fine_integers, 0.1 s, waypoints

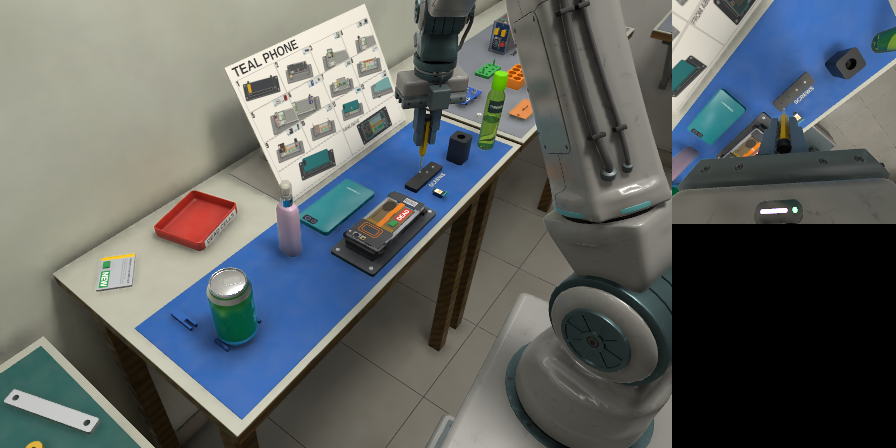R 428 -327 852, 0 1 -100, -69 -72 -1, 14. Base. Camera 120 431 1359, 41 -62 -67, -84 -55 0
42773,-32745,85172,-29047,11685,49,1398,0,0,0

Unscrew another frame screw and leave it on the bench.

42939,-33850,84373,-28148,13704,27,0,7,-3,1
